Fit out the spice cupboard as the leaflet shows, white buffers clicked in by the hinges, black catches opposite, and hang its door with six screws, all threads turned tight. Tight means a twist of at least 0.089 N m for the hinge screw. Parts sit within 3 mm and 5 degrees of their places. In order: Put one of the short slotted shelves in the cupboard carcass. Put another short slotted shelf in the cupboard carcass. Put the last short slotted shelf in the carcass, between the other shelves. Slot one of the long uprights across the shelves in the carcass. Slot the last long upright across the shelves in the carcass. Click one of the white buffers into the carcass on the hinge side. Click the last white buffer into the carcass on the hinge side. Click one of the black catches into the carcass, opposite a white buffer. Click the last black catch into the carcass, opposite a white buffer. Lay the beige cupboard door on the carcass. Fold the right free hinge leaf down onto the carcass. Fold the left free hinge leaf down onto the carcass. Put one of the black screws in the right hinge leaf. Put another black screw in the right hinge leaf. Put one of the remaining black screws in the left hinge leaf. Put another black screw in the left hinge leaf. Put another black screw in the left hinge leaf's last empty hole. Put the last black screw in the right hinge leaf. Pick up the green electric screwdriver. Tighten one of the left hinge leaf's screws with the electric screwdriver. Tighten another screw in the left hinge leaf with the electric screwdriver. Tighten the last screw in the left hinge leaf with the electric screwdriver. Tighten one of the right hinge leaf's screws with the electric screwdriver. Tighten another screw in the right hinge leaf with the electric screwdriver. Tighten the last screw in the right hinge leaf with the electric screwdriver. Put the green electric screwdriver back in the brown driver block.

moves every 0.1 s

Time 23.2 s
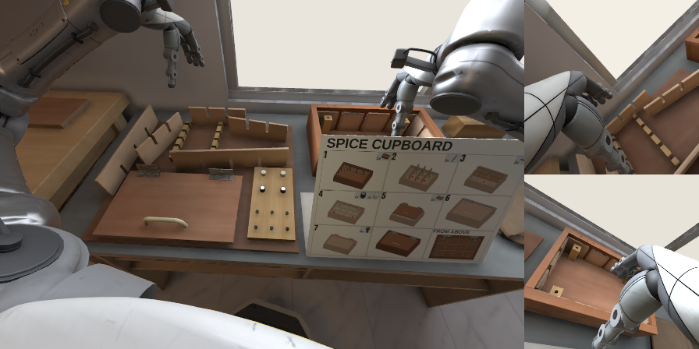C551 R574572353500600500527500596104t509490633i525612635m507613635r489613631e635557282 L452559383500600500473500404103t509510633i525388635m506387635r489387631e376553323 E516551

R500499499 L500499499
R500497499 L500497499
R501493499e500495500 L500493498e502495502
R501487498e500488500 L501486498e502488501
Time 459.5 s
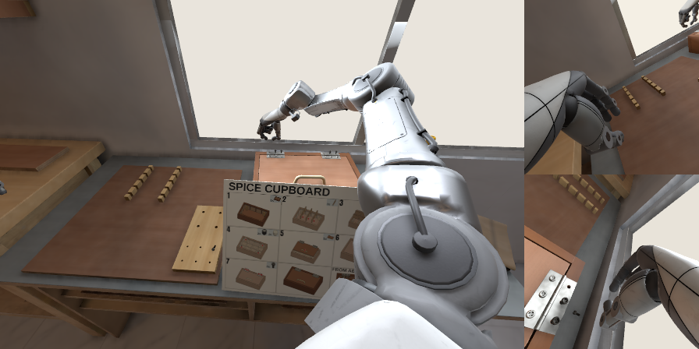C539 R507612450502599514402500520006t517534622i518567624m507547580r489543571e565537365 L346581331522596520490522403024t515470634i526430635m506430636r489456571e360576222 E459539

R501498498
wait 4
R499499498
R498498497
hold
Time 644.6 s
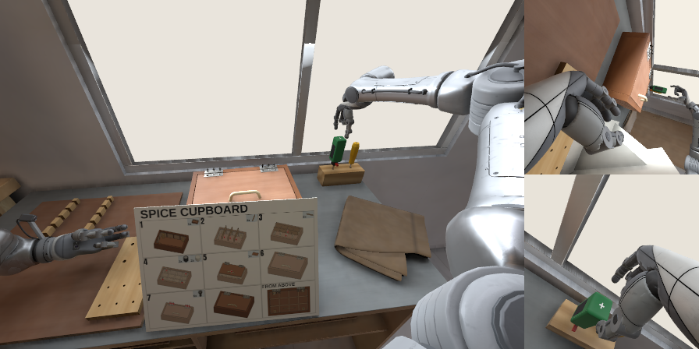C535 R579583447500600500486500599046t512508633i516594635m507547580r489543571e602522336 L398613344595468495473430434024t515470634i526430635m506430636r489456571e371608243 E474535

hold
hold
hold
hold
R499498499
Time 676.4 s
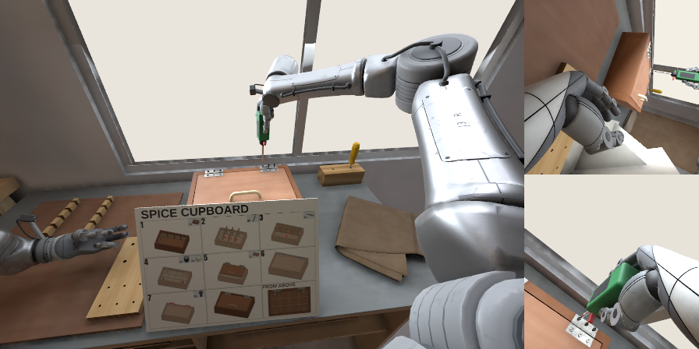C535 R500576436495600499475499597036t515527633i525579635m507579635r489546560e573515348 L398613344595468495473430434024t515470634i526430635m506430636r489456571e371608243 E474535

Rt504530490
Rt504530490
Rt504530490
R500497498t504530490
Rt504530490
Rt504530490
R500498499t504530490
R500500498501500500500t504530490
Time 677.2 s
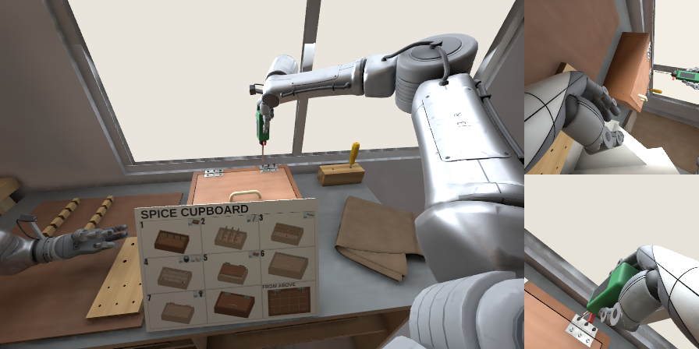C535 R500575436495600499475499597036t515527633i525579635m507579635r489546560e573515348 L398613344595468495473430434024t515470634i526430635m506430636r489456571e371608243 E474535

R500503498t504530490
R500505497502500499500t504530490
R500505498t504530490
R500504498t504530490
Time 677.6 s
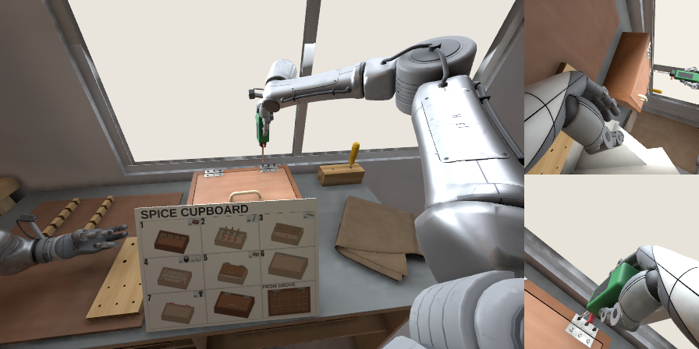C535 R500578436496600501475498597036t515527633i525579635m507579635r489546560e573516348 L398613344595468495473430434024t515470634i526430635m506430636r489456571e371608243 E474535

R500503499t504530490
R500503498t504530490m500486495
R500504499t504530490
R501505499t504530490
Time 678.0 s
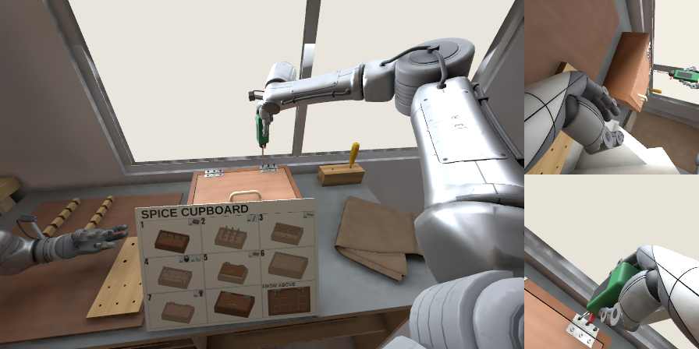C535 R500579436496600502475497597036t515527633i525578635m507579635r489546560e573517349 L398613344595468495473430434024t515470634i526430635m506430636r489456571e371608244 E474535

Rt504530490
R501505499t504530491i498485497
R501506500t504530490
Rt504530490
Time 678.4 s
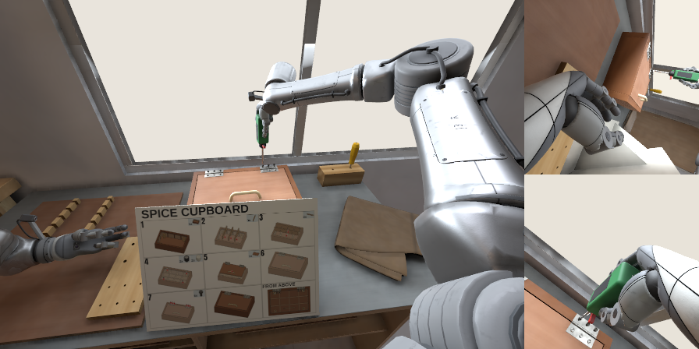C535 R499579436496600502475497597036t515527633i525579635m507579635r489546560e573517349 L398613344595468495473430434024t515470634i526430635m506430636r489456571e371608244 E474535

Rt504530490
R502506499t504529491
Rt504529490
R501506499t504529490
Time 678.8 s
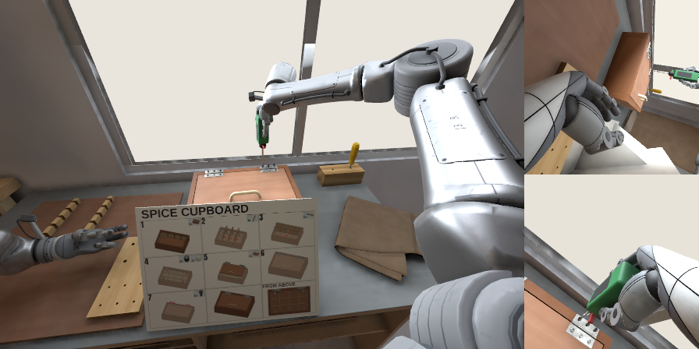C535 R500579436496600502475497597036t515527633i525579635m507579635r489546560e573517349 L398613344595468495473430434024t515470634i526430635m506430636r489456571e371608244 E474535

R501506499t504529491
Rt503529491
R502506499t503529491
R502507499t503529491
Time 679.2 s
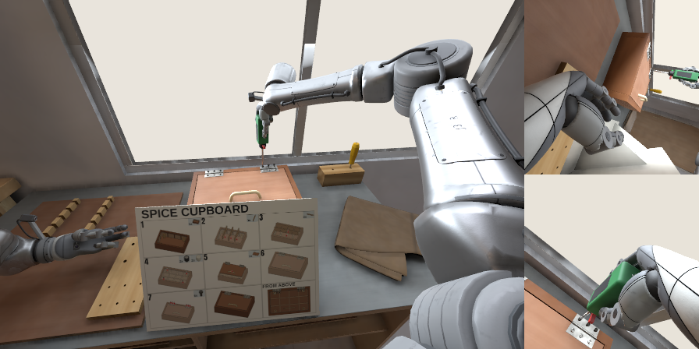C535 R499579436496600502475497597036t515527633i525579635m507580635r489546560e573517349 L398613344595468495473430434024t515470634i526430635m506430636r489456571e371608244 E474535

Rt503529491
Rt503529491
Rt503529491
R501507499t503529491
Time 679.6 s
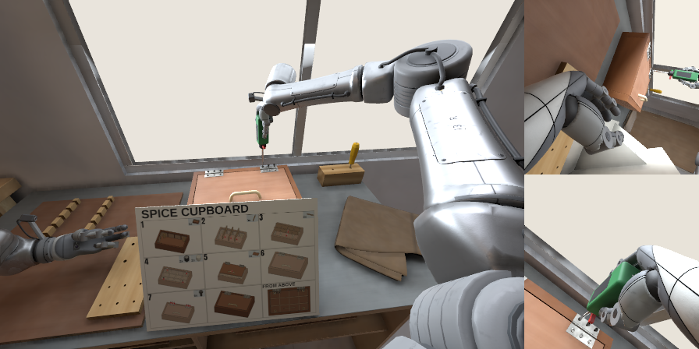C535 R499580436496600502475497597036t515527633i525579635m507580635r489546560e573517349 L398613344595468495473430434024t515470634i526430635m506430636r489456571e371608244 E474535

Rt503529491
Rt503529491
R502507499t503529491
Rt503529491
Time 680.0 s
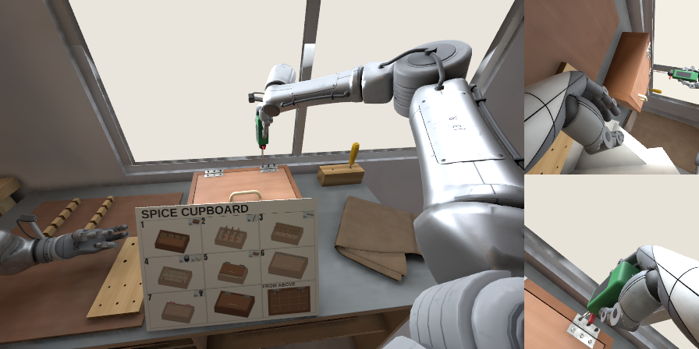C535 R499580436496600502475497597036t515527633i525579635m507580635r489546560e573517349 L398613344595468495473430434024t515470634i526430635m506430636r489456571e371608244 E474535

Rt503529491
Rt503529491
Rt503529491
Rt503529491
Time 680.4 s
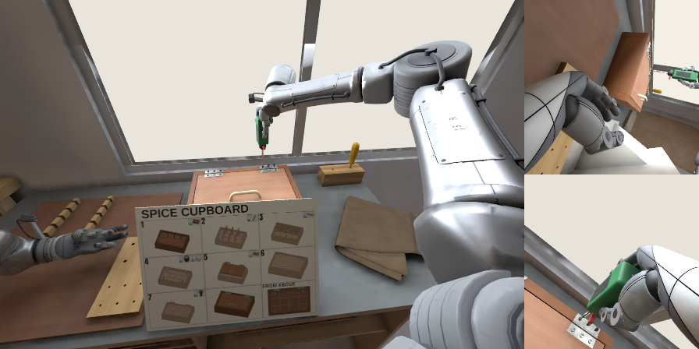C535 R499580436496600502475497597036t515527633i525579635m507579635r489546560e573517349 L398613344595468495473430434024t515470634i526430635m506430636r489456571e371608244 E474535

Rt503529491
Rt503529491
Rt503529491i499484497
Rt503529491
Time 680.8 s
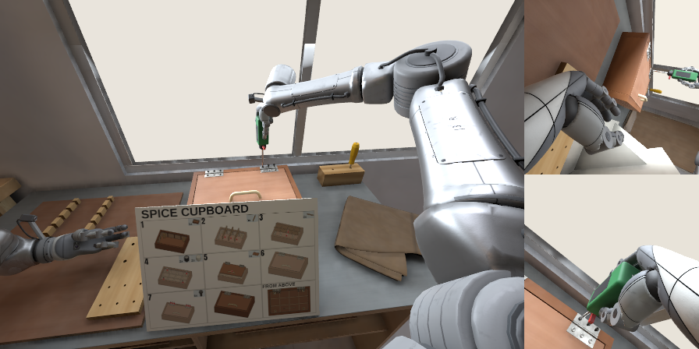C535 R499580436496600502475497597036t515527633i525579635m507579635r489546560e573518349 L398613344595468495473430434024t515470634i526430635m506430636r489456571e371608244 E474535

Rt503529491
Rt503529490
Rt503529490
Rt503529490
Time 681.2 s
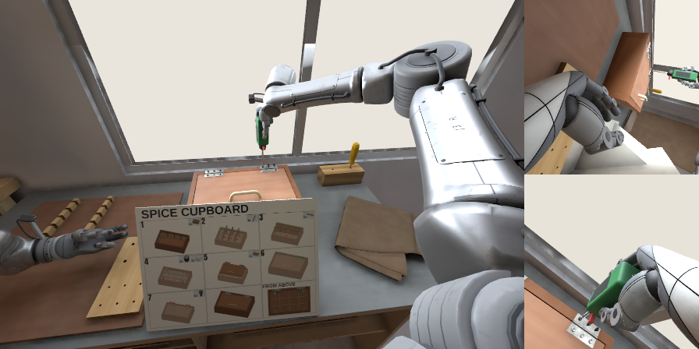C535 R499581436496600502475497597036t515527633i526579636m507579635r489546560e573518349 L398613344595468495473430434024t515470634i526430635m506430636r489456571e371608244 E474535

Rt503529490
Rt503529490
Rt503529491
Rt503529491
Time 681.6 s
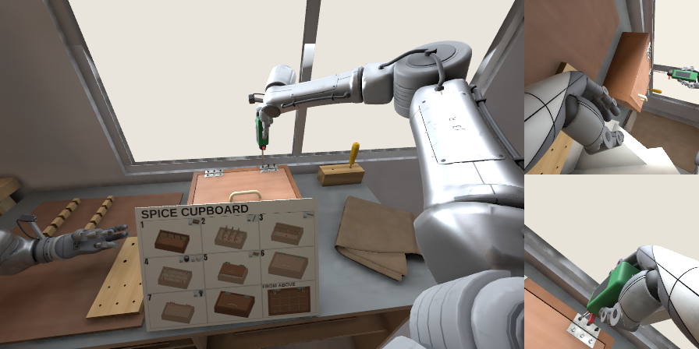C535 R499581436496600502475497597036t515527633i526579636m507580635r489546560e573518349 L398613344595468495473430434024t515470634i526430635m506430636r489456571e371608244 E474535

Rt503529490
Rt503529490
Rt503529490
Rt503529491
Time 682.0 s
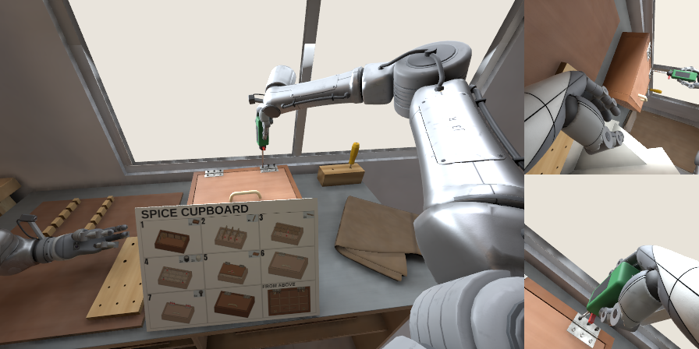C535 R500581436496600501475498597036t515527633i526579636m507580635r489546560e573518349 L398613344595468495473430434024t515470634i526430635m506430636r489456571e371608244 E474535

Rt503529491
Rt503529490i498485496
Rt503529490
Rt503529490
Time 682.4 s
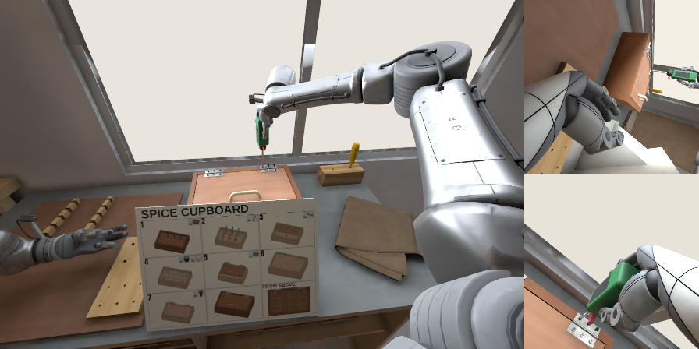C535 R500581436496600501475498597036t515527633i526578635m508580635r489546560e574518349 L398613344595468495473430434024t515470634i526430635m506430636r489456571e371608243 E474535

Rt503529491
Rt503529491
Rt503529491
Rt503529491
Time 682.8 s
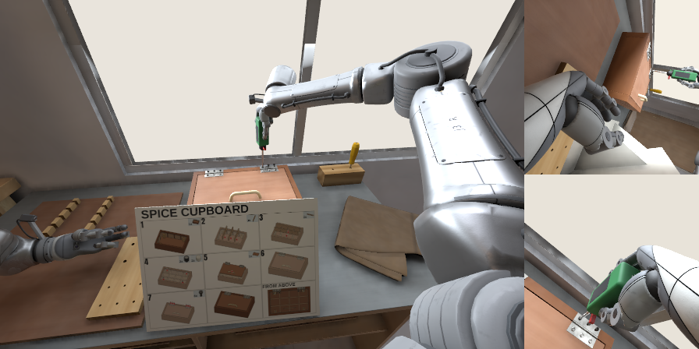C535 R500581436496600501474498596036t515527633i526578635m508580635r489546560e574518349 L398613344595468495473430434024t515470634i526430635m506430636r489456571e371608243 E474535

Rt504530491
Rt504530491
Rt504530490
Rt504530490m498485496
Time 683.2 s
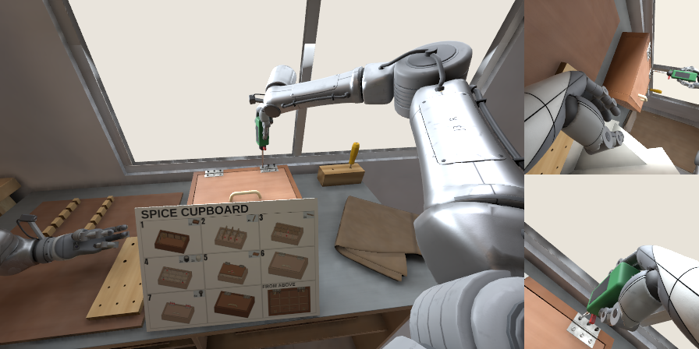C535 R500581436496600501473498596036t515527634i526578635m508580635r489546560e574518349 L398613344595468495473430434024t515470634i526430635m506430636r489456571e371608243 E474535

Rt504530490
Rt504530490
Rt504530490
Rt504530490
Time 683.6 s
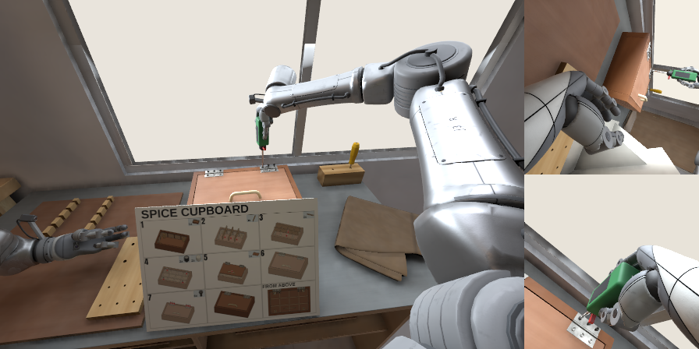C535 R500581436496600501474498597036t515527634i526578635m507580635r489546560e574518349 L398613344595468495473430434024t515470634i526430635m506430636r489456571e371608244 E474535

Rt504530490
Rt504530490
Rt504530490
Rt504530490
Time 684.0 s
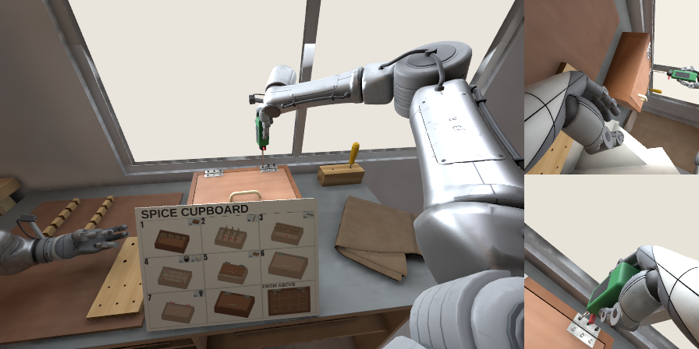C535 R500581436496600501474498597036t515527634i526578635m508580635r489546560e574518349 L398613344595468495473430434024t515470634i526430635m506430636r489456571e371608244 E474535

Rt504530490m498485495
Rt504530490i498486497
Rt504530490
hold
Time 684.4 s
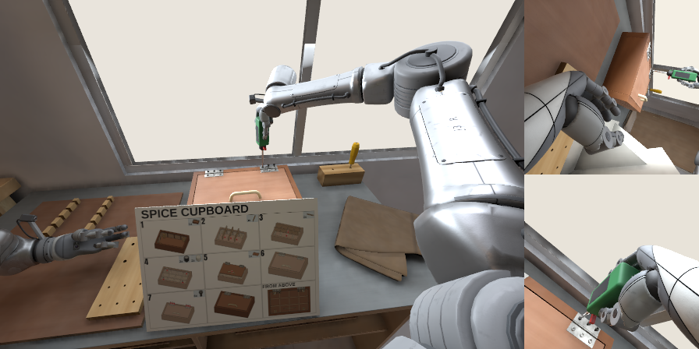C535 R500581436496600501473498596036t515527634i526578635m508580635r489546560e574518349 L398613344595468495473430434024t515470634i526430635m506430636r489456571e371608243 E474535

hold
R501500499500501500500
R501498499500499500500
R501497500500494500500
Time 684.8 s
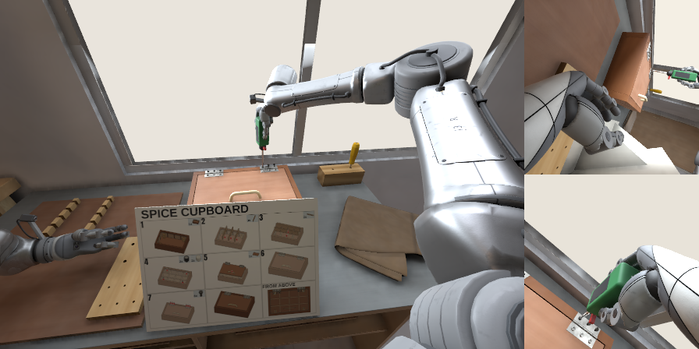C535 R500581436496600501471498596036t515527634i526578635m507580635r489546560e574518349 L398613344595468495473430434024t515470634i526430635m506430636r489456571e371608243 E474535

R502496500500490500500
R502494499500492501500
R501492498
R500486498
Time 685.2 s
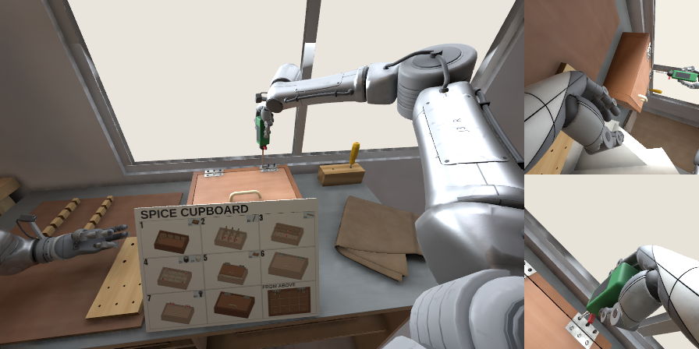C535 R500580436495600500461498592036t515527634i526579636m506579635r489546560e575518348 L398613344595468495473430434024t515470634i526430635m506430636r489456571e371608243 E474535

R501483498500502500500e493493499
R506487499500505500500
R512493501500508500500
R515497501500509500500
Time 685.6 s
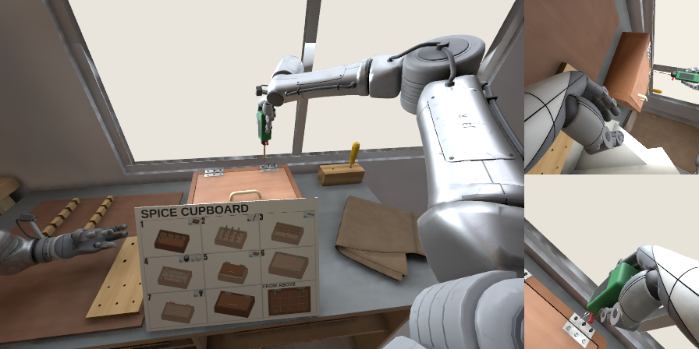C535 R502575436495600500467498594036t515527634i525579636m506579635r489546560e576515347 L398613344595468495473430434024t515470634i526430635m506430636r489456571e371608243 E474535

R514499501501509500500
R509499500
R503498499500502500500
hold
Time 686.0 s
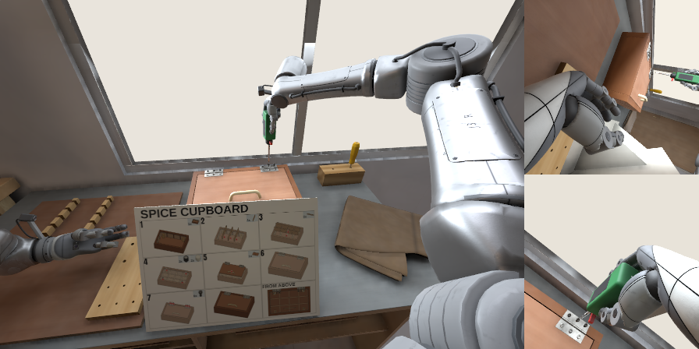C535 R506576437495600501475498597036t515527634i525579636m506579635r489546560e577515346 L398613344595468495473430434024t515470634i526430635m506430636r489456571e371608243 E474535

hold
hold
hold
R500501497
R500504497
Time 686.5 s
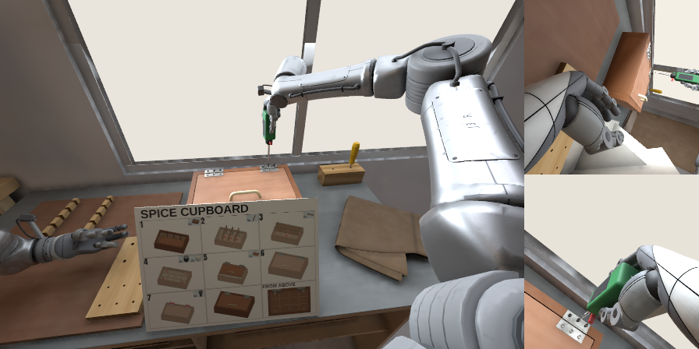C535 R506576437495600501475498597036t515527634i525579636m506579635r489546560e577515347 L398613344595468495473430434024t515470634i526430635m506430636r489456571e371608243 E474535

R500505497t504530490i498485496
R500504498t504530490
R500503498t504530490
R501503498t504530490
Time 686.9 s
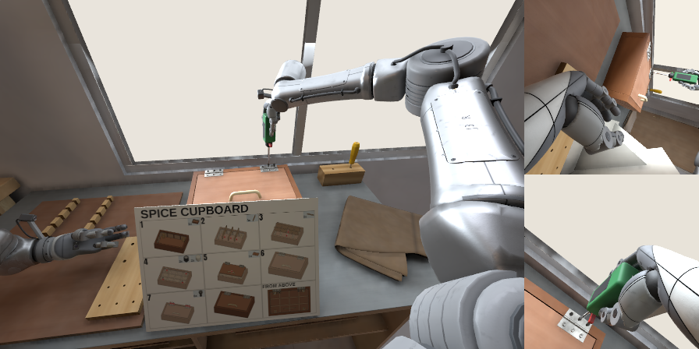C535 R506578437495600501475498597036t515527634i525579635m506579635r489546560e578516347 L398613344595468495473430434024t515470634i526430635m506430636r489456571e371608243 E474535

R501505499t504530490
Rt504530490
R500506500t504530490
Rt504530490
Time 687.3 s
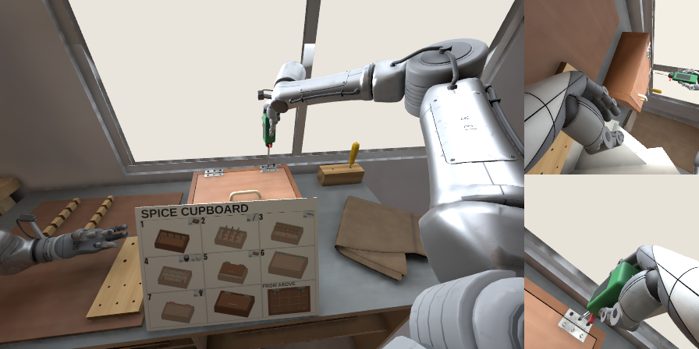C535 R506578437495600501475497597036t515527634i525579635m506579635r489546560e577517348 L398613344595468495473430434024t515470634i526430635m506430636r489456571e371608244 E474535

R501506499t504530490
Rt504530490
R502506499t504530490
R502507499t504530490
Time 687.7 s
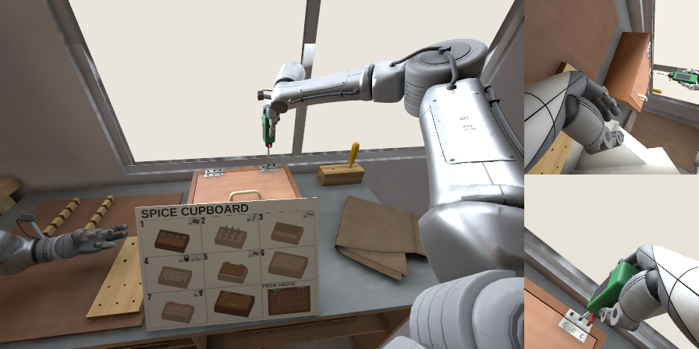C535 R506579437495600501475498597036t515527634i525579635m506579635r489546560e577517348 L398613344595468495473430434024t515470634i526430635m506430636r489456571e371608244 E474535

Rt504530490
R501507499t503530490
Rt503530490m500486496
Rt503530490
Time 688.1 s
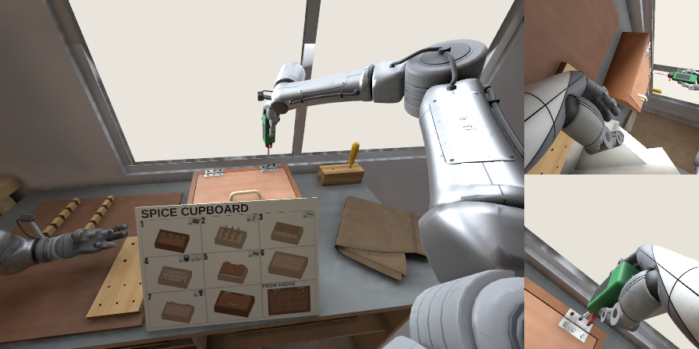C535 R506579437495600501475497597036t515527634i525579635m506579635r489546560e577517348 L398613344595468495473430434024t515470634i526430635m506430636r489456571e371608244 E474535

R501507500t503530490
Rt503530490
R502507499t503530490
R502507499t503529490
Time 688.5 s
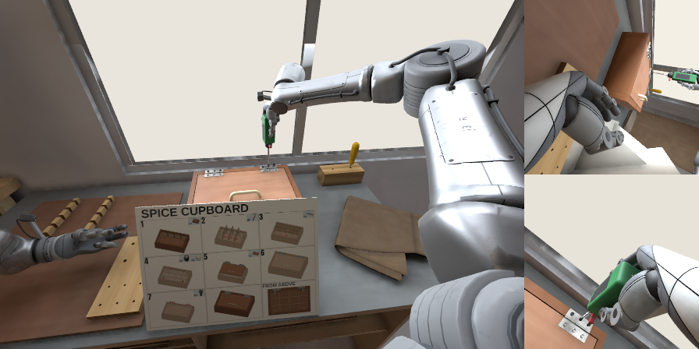C535 R506579437495600501475498597036t515527634i525579635m507579635r489546560e577517348 L398613344595468495473430434024t515470634i526430635m506430636r489456571e371608244 E474535

Rt503529490
Rt503529490i499485497
R501507499t503529491
R501507499t503529491
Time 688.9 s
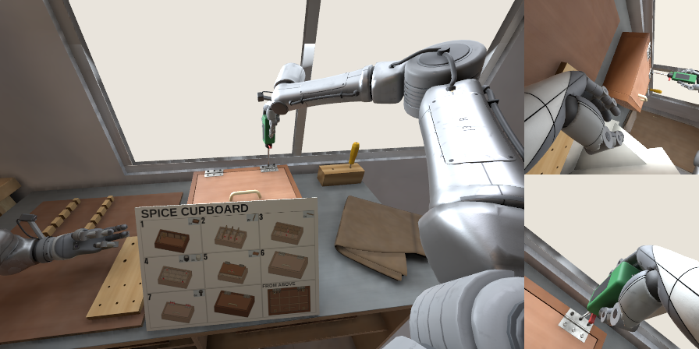C535 R506580437495600501475497597036t515527633i525579635m507579635r489546560e577517348 L398613344595468495473430434024t515470634i526430635m506430636r489456571e371608244 E474535

Rt503529491
Rt503529491
Rt503529491
Rt503529491
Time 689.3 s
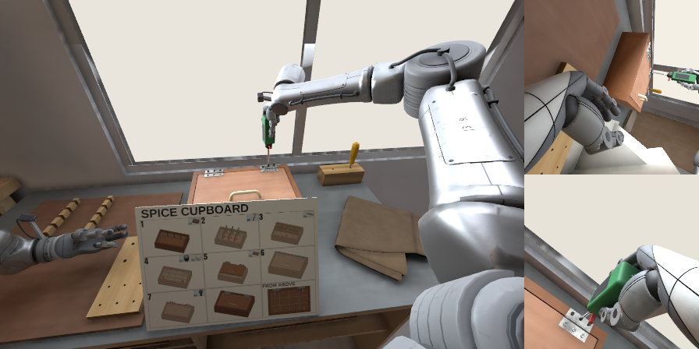C535 R506580437495600501475497597036t515527633i525579635m507579635r489546560e577517348 L398613344595468495473430434024t515470634i526430635m506430636r489456571e371608244 E474535

R502506499t503529491
Rt503529491
Rt503529491
Rt502529491
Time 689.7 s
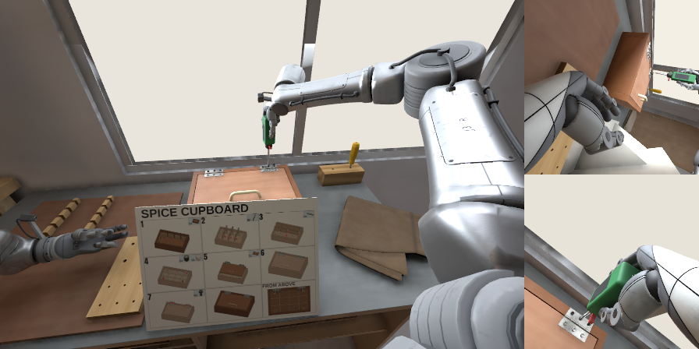C535 R506580437495600501475497597036t515527633i525579635m507579635r489546560e578518348 L398613344595468495473430434024t515470634i526430635m506430636r489456571e371608244 E474535

Rt502529491
Rt502530491
Rt502530491
Rt502530491
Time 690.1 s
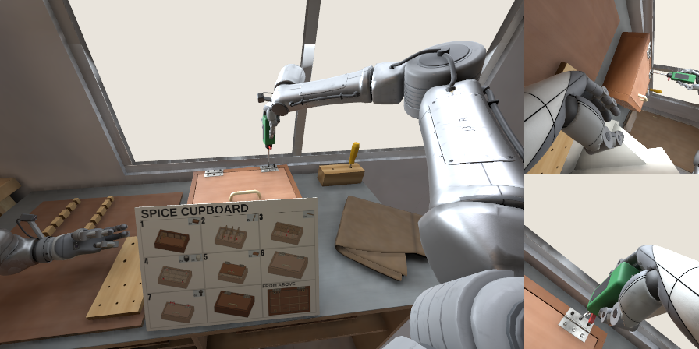C535 R506580437495600501475498597036t515527634i525579635m507579635r489546560e578518348 L398613344595468495473430434024t515470634i526430635m506430636r489456571e371608244 E474535

Rt502529490
Rt502529490
Rt502529490
Rt502529490
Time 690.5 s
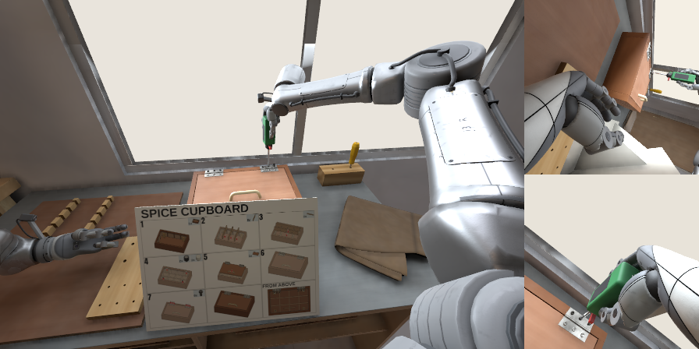C535 R506581437495600501475498597036t515527634i525579635m507580635r489546560e578518348 L398613344595468495473430434024t515470634i526430635m506430636r489456571e371608244 E474535

Rt502529490
Rt502529490
Rt502529490
Rt502529490
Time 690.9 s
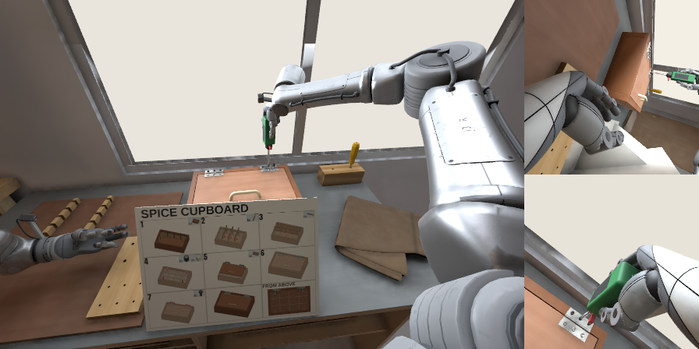C535 R506581437495600501475498597036t515527633i525579635m507580635r489546560e578518348 L398613344595468495473430434024t515470634i526430635m506430636r489456571e371608244 E474535

Rt502529490
Rt502529490
Rt502529490
Rt502529490
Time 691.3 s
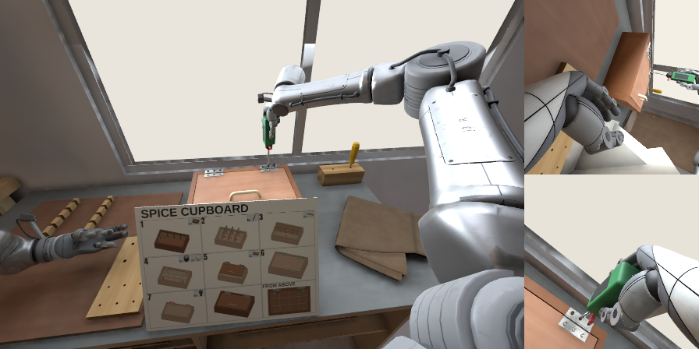C535 R506581437495600501475498597036t515527633i525579635m507580635r489546560e578518348 L398613344595468495473430434024t515470634i526430635m506430636r489456571e371608243 E474535

Rt502529490
Rt502529490
Rt502529490m499485495
Rt502529490
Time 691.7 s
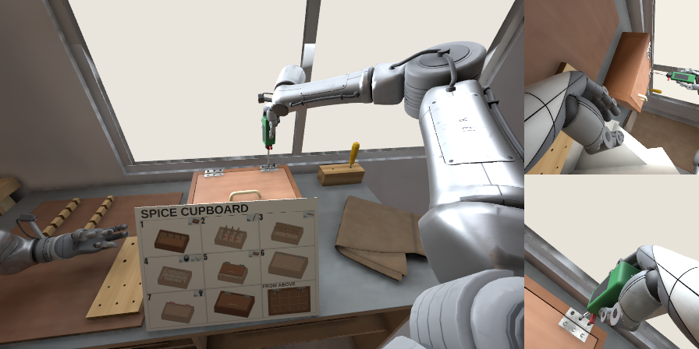C535 R506581437495600501474498597036t515527633i526578635m508580635r489546560e578518348 L398613344595468495473430434024t515470634i526430635m506430636r489456571e371608243 E474535

Rt502529490
Rt502529490
Rt502529491m498484495
Rt502529490
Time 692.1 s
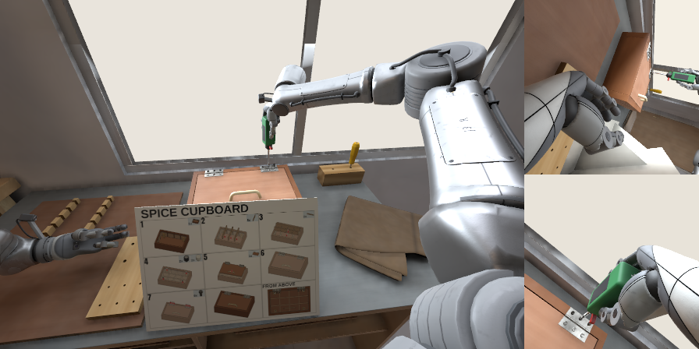C535 R506581437495600501473498596036t515527633i526578635m508580635r489546560e578518348 L398613344595468495473430434024t515470634i526430635m506430636r489456571e371608243 E474535

R501501499499501500500t502529490
R501499499499500500500t502529490
R501497499500496500500t502529490
R501497499500490500500t502529490
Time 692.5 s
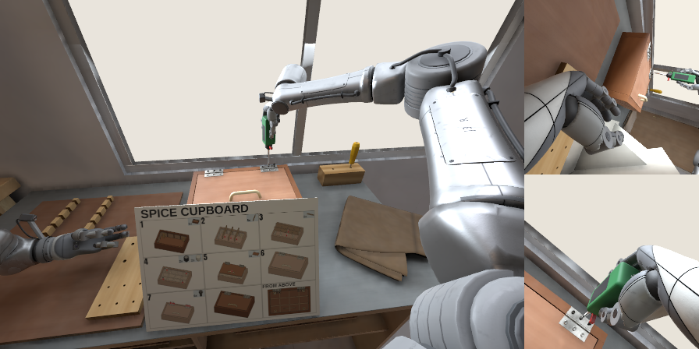C535 R506581437495600500470498595036t515527633i526579635m507580635r489546560e578518347 L398613344595468495473430434024t515470634i526430635m506430636r489456571e371608243 E474535

R501495499500491500500t502529490
R501493499t502529490
R501489498t502529490e495495500
R501485498t502529490
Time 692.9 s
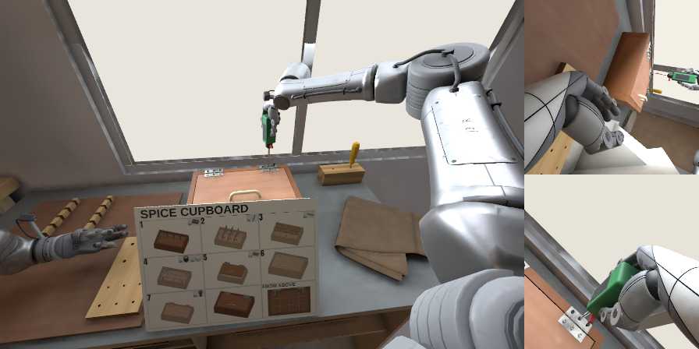C535 R506579437495600499462499593036t515527633i525579636m507580635r489546560e579517347 L398613344595468495473430434024t515470634i526430635m506430636r489456571e371608243 E474535

R504485499501503500500t502529490
R510491500501506501500t502529490
R514496500500509501500t502529490
R515498500500509501500t502529490
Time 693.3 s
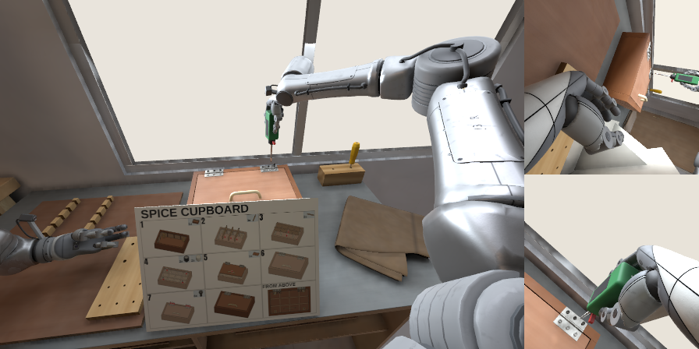C535 R510576437494600500469498595036t515527633i525579636m506580635r489546560e581516345 L398613344595468495473430434024t515470634i526430635m506430636r489456571e371608243 E474535

R511498500501507500500t502529490
Rt502529490
Rt502529490
Rt502529490
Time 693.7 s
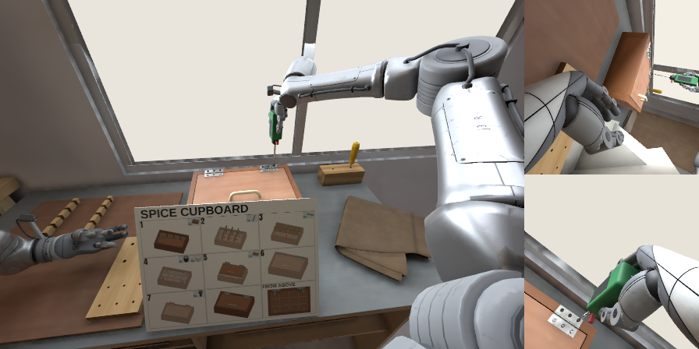C535 R512576438494600501475497597036t515527633i525579636m506580635r489546560e582516345 L398613344595468495473430434024t515470634i526430635m506430636r489456571e371608243 E474535

Rt502529490
R500500498t502529490
R500503498t502529490
R499505498t502529490
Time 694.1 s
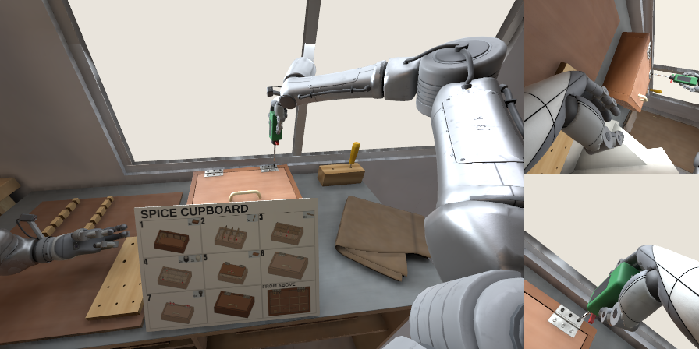C535 R512577438494600501475497597036t515527633i525579636m506580635r489546560e582516345 L398613344595468495473430434024t515470634i526430635m506430636r489456571e371608243 E474535

R499504498t502529490
R500504498t502529490
R501504498t502529490
R501506498t502529490i499484496
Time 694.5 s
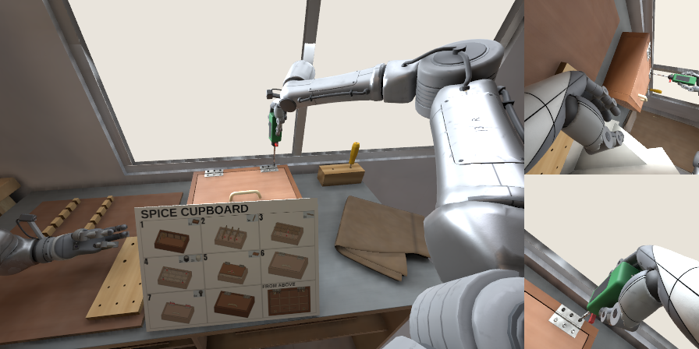C535 R512578438494600502475497597036t515527633i525579635m506580635r489546560e582517346 L398613344595468495473430434024t515470634i526430635m506430636r489456571e371608243 E474535

R501507499t502529490
R501507499t501529490
Rt502529491
R501507499t502529491
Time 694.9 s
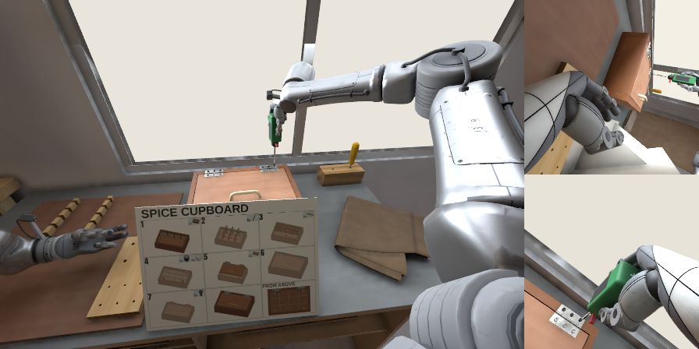C535 R512578438494600502475496597036t515527633i526578635m507579635r489546560e582517346 L398613344595468495473430434024t515470634i526430635m506430636r489456571e371608244 E474535

Rt502529491
R501508500t502529491
Rt501529491
Rt502529491m500486496
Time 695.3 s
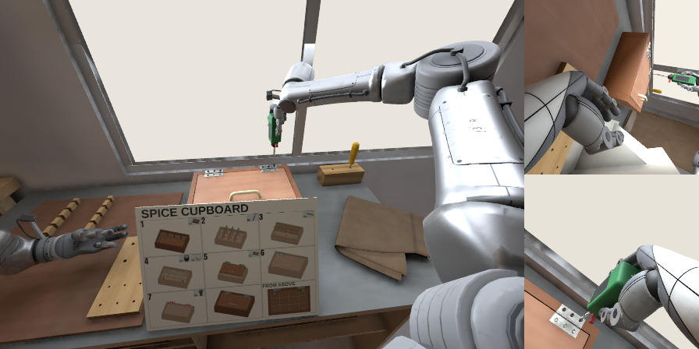C535 R512579438494600502475497597036t515527633i526578635m507579634r489546560e582517346 L398613344595468495473430434024t515470634i526430635m506430636r489456571e371608244 E474535

Rt502530490i498485497
R502507499t502530491
R501505499t502529491
Rt501529491
